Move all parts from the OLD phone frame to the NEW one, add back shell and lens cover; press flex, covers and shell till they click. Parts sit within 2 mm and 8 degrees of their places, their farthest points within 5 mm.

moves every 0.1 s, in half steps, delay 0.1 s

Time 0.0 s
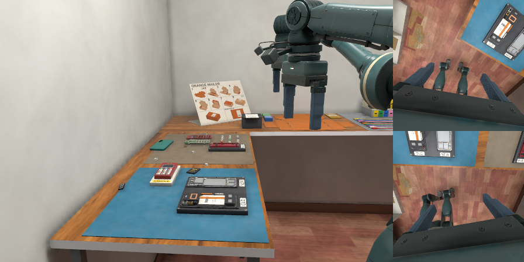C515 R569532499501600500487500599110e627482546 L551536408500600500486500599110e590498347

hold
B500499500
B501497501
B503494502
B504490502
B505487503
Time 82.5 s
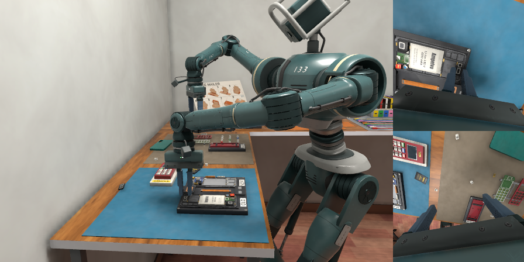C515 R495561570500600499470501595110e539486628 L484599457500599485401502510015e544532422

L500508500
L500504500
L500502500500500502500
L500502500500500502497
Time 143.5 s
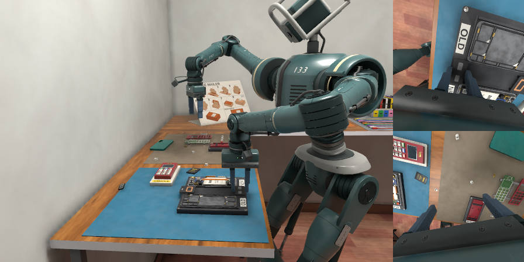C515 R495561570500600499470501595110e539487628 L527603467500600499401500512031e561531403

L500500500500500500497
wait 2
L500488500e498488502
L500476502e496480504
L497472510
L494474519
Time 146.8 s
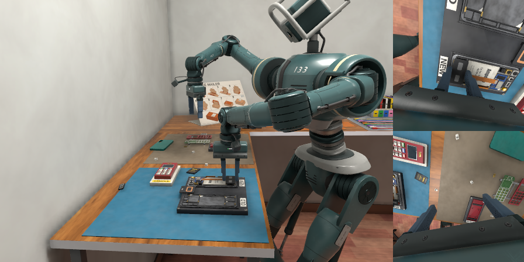C515 R495561570500600499470501595110e539487628 L521601486500600499401500513031e547531417

hold
hold
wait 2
L500494500
L500488500
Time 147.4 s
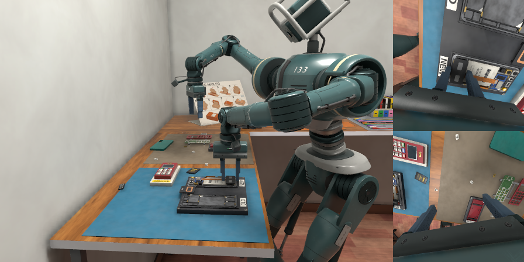C515 R495561570500600499470501595110e539487628 L521601486500600499401500513036e547531417

L500488500
L500494500
hold
L500500500500500500477
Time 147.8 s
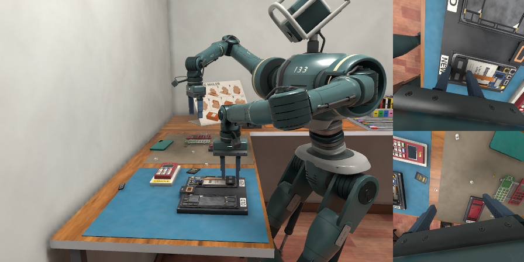C515 R495561570500600499470501595110e539487628 L521599486500600499401500513036e547530417

hold
hold
hold
hold
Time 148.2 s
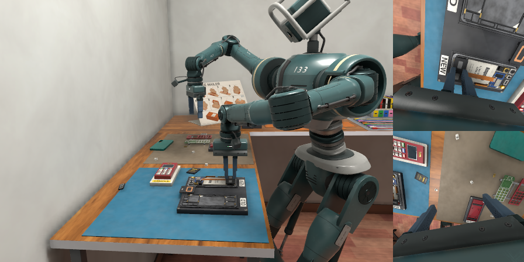C515 R495561570500600499470501595110e539487628 L521599486500600499401500513013e547530417

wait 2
L500504500
L500510500
L500512500
L500514500
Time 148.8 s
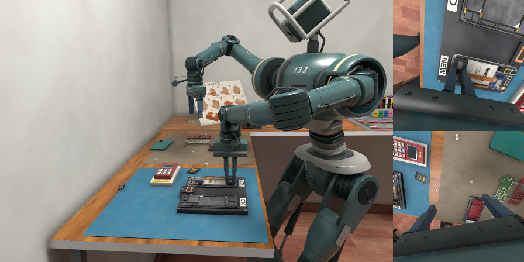C515 R495561570500600499470501595110e539487628 L521600486500600499401500513013e547531417

L500518500
L500524500
L500530500
L500532500
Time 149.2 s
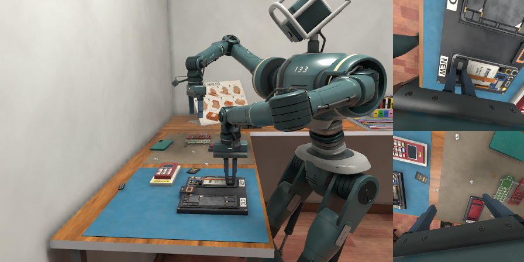C515 R495560570500600499470500595110e539486628 L521601486500600499401500513013e547531417

L500534500
hold
hold
L500518500
L500502500
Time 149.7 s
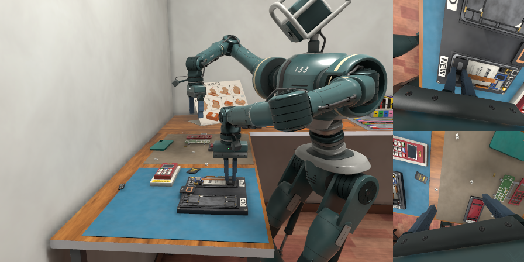C515 R496560570500600499470500595110e539487628 L521601486499600499401500513013e547532418

L500488500
L498476500
L492474497
L481482494500500500540
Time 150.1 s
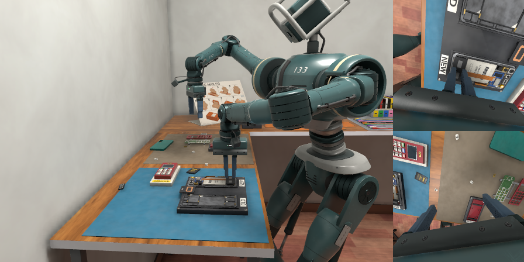C515 R495560570500600499470501595110e539487628 L521598486500600499401500513013e547530417

L461488487
L444492481
L431494474
L423498471
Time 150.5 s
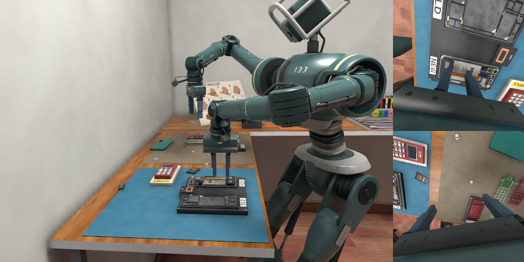C515 R495560570500600499470501595110e539487628 L511595482500600499401500513036e547529418

L417502470
L419504473
L426508475
L440510479
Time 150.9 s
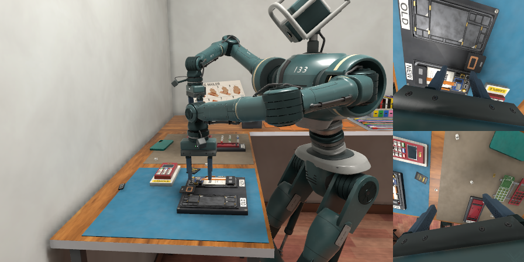C515 R495560570500600500470500595110e539487628 L496595477501600500401501513053e544529421

L455514485
L473514491
L488512497
L496508498
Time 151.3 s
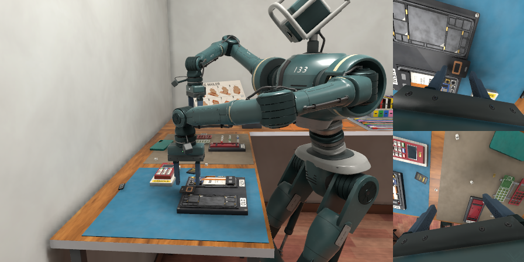C515 R495560570500600500470500595110e539487628 L485598473501600500401501513053e542531426

hold
hold
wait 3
L500506500
L500514500
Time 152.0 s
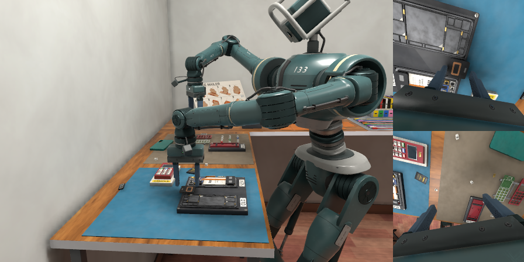C515 R495560570500600500470501595110e539487628 L485599473500600500401500513053e542531426

L500516500
L500514500
L500510502
L500508502
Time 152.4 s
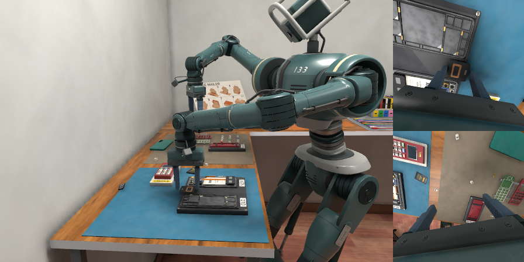C515 R495561570500600499470501595110e539487628 L485602473500600500401500513053e542533427

L500504500
hold
L500500500500500500497
hold
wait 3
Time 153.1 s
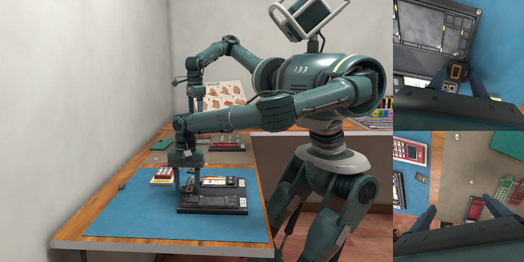C515 R495561570500600499470501595110e539487628 L485603473500600499401500513053e542534427

hold
L500500500500500500497
hold
L500500500500500500497
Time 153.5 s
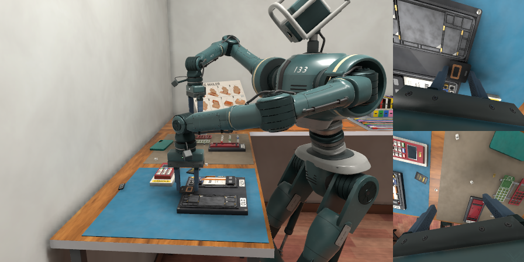C515 R495561570500600499470501595110e539487628 L485603473500600499401500513047e542534427

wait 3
L500488500
L502474500
L503470508
L508474521
